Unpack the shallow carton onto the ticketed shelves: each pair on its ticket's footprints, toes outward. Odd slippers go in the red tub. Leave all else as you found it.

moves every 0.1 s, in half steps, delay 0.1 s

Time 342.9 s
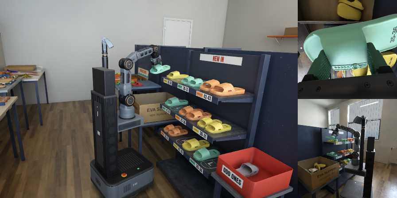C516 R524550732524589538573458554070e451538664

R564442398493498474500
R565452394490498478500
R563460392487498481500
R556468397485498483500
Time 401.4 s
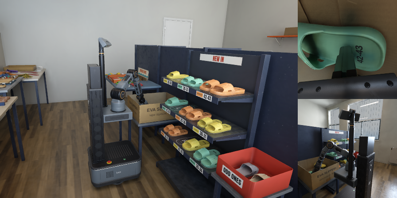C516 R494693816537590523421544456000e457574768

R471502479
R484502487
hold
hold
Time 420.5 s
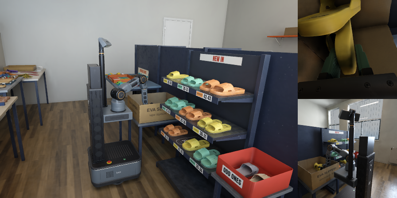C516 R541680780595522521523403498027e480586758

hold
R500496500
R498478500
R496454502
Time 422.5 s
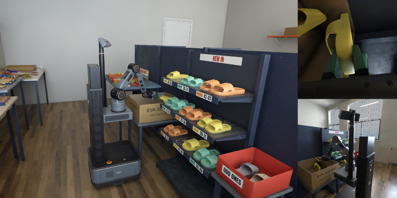C516 R538640783595523520523403499023e462556745

R496406494490492486500
R494392486483488479500
R491380478477486473500
R487374470471484467500
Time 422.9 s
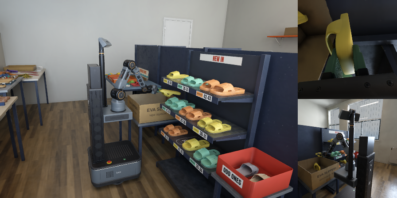C516 R537619781596514526512401510023e452547734

R483376463467486461500
R479382455465490457500
R478386449465494453500
R478392439462498451500
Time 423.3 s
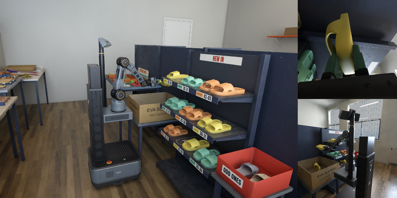C516 R533593772594494534482408535023e438540719

R476396433462504451500
R476400425462510451500
R479406417464516451500
R483416406465524453500
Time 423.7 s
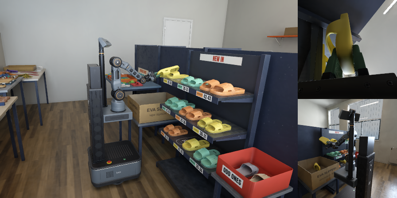C516 R528571757589471536454434559023e423538708

R485426400465530457500
R489436394467534463500
R493446388471538467500
R498460382473544471500
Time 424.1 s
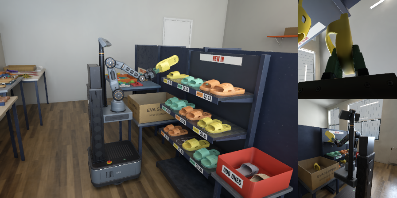C516 R525556736584453527455467583023e410540705

R502474376475546475500
R506486372479546483500
R508498368484548487500
R508508366488548490500
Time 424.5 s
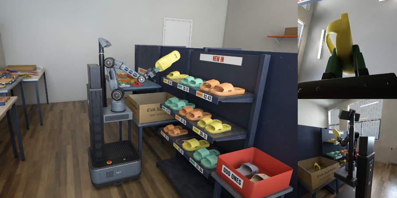C516 R525550709582443509482490598023e408540711

R510516374490542494500
R506510420496526496500
R503504470500510498500
hold
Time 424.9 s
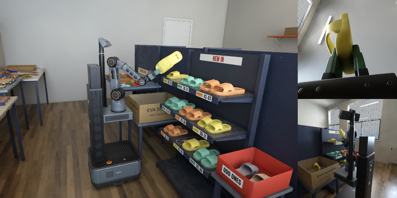C516 R526552688580440493506497600023e416539713

hold
hold
hold
R502514446496518498500
R503530390490536498500
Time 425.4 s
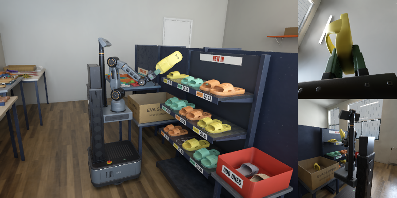C516 R526553688580440493506497600023e417539713

R502542368486542502500
R496544372484540504500
R492550374482540507500
R490558376478538509500
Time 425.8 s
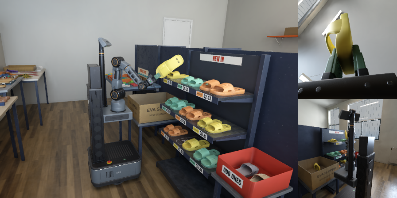C516 R526560663576440478533507594023e430538708

R486564382474534513500
R483570388471532517500
R481578399469530521500
R479586407469526523500
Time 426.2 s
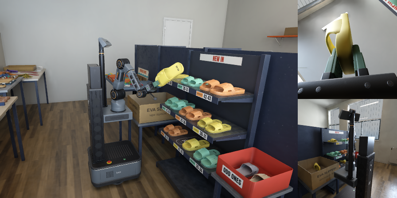C516 R523574638575442470554528579023e443542694

R477594415469522523500
R476600423469518523500
R476608435473514523500
R476612443475512521500
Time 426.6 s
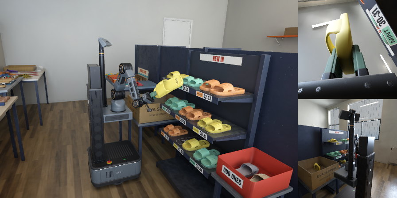C516 R518594620580448470558555560023e450551675

R481616453479508519500
R483620459483506517500
R487622468485502516500
R491624476485498516500
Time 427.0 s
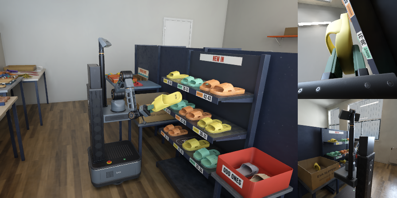C516 R514619609586456473552572546023e453566656

R496626486484494514500
R498628496483492517500
R498628508479486519500
R499628518477480521500
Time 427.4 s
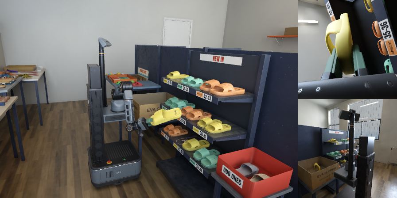C516 R512647605592464482540584538023e455586643

R497628530475474521500
R495626540471470523500
R495624548467466523500
R496620552465464523500
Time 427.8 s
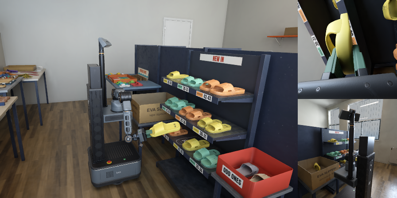C516 R512674612597478507519595525023e453606636

R498610554467466521500
R504594550471470517500
R519568539480480511500
R529540529490490504500
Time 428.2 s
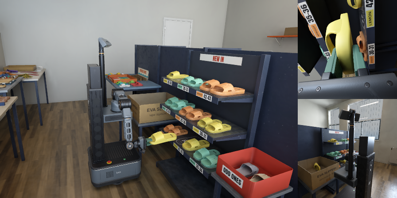C516 R512698623594499535500600503023e454621636

R520516515
hold
R500498500
hold
